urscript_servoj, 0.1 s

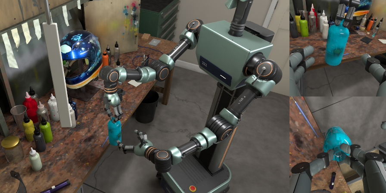R joints 55 -10 55 7 -108 -97, 659 -101 980, 1 21 -98, -29 94 19, 8, tips 0 -13 145, 12 12 147, -12 13 147. L joints 37 0 51 76 -81 7, 640 18 942, 15 -96 -25, -98 -18 11, 88, tips 0 53 145, 12 -52 147, -12 -52 147. Torso joints 732. Camera 1066 714 1845, -46 -64 -62, -84 53 7
servoj([0.9681, -0.1689, 0.9624, 0.1142, -1.8883, -1.6917]) # right
rq_move(239) # right
set_thumb([0.000, -0.013, 0.145]) # right
set_index([0.012, 0.012, 0.147]) # right
set_middle([-0.012, 0.013, 0.147]) # right
servoj([0.6447, 0.0066, 0.8965, 1.3211, -1.4182, 0.1223]) # left
rq_move(77) # left
set_thumb([0.000, 0.053, 0.145]) # left
set_index([0.012, -0.052, 0.147]) # left
set_middle([-0.012, -0.052, 0.147]) # left
set_torso([0.732])

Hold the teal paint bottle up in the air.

servoj([1.0500, -0.2234, 0.8197, 0.1064, -1.8635, -1.6988]) # right
rq_move(255) # right
set_thumb([0.000, 0.007, 0.136]) # right
set_index([0.012, -0.003, 0.140]) # right
set_middle([-0.012, -0.003, 0.140]) # right
servoj([0.6774, -0.0109, 0.7978, 1.4043, -1.3902, -0.0408]) # left
